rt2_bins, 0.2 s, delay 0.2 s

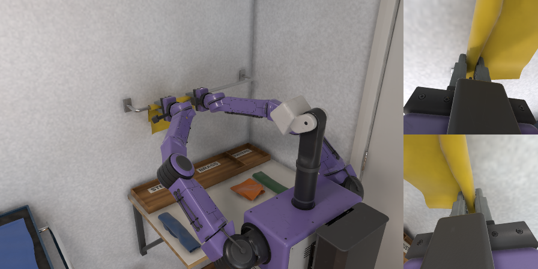R 784 -78 452, 99 1 -17, 17 0 99, 19. L 782 83 452, 99 1 -17, -17 0 -99, 18. Base. Camera -462 694 1001, 74 -49 -45, -57 -82 -3

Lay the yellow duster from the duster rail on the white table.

0 126 128 128 128 128 128 212 126 128 128 128 128 128 211 128 128 128
